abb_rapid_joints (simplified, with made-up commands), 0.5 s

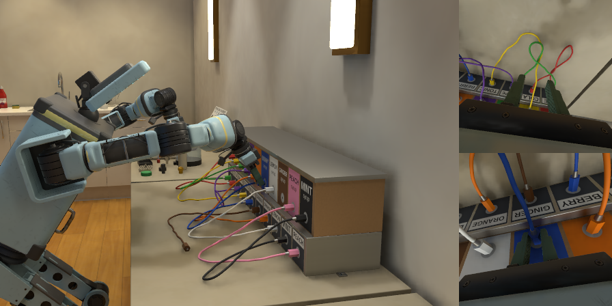R joints 136 11 -104 63 -97 67 -125, 724 -71 152, 49 1 -87, -1 100 0, 19. L joints 139 64 -81 119 95 -98 56, 475 304 232, 27 0 -96, -1 100 0, 38. Torso joints 307. Base. Camera 304 -1615 557, 19 96 -19, 98 -20 -1
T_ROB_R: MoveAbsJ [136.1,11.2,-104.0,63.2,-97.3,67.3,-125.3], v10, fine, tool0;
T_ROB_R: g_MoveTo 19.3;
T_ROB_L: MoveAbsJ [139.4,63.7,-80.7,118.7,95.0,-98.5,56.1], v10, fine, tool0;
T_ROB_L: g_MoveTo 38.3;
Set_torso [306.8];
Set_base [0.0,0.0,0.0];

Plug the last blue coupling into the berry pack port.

T_ROB_R: MoveAbsJ [135.2,9.8,-103.8,59.0,-97.7,65.7,-127.7], v40, fine, tool0;
T_ROB_R: g_MoveTo 0.3;
T_ROB_L: MoveAbsJ [139.1,63.3,-80.9,117.9,94.7,-98.3,55.6], v10, fine, tool0;
Set_base [0.1,0.0,0.0];
